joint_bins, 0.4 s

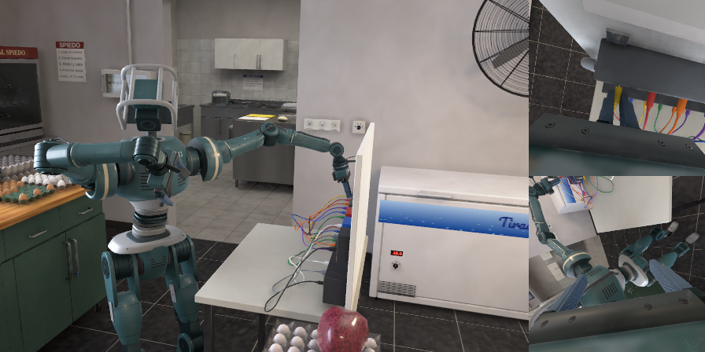R joints -61 141 74 79 -17 95 -172, 418 -114 412, -48 61 -62, 35 -52 -78, 110. L joints -1 106 -30 53 126 -59 -11, 316 791 206, 26 19 -95, 58 -81 0, 11. Torso joints 487. Base. Camera 1606 -739 771, -75 61 -24, 63 78 2

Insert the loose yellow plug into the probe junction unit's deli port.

128 129 128 127 128 128 128 255 110 121 154 117 121 128 125 0 128 128 128 128
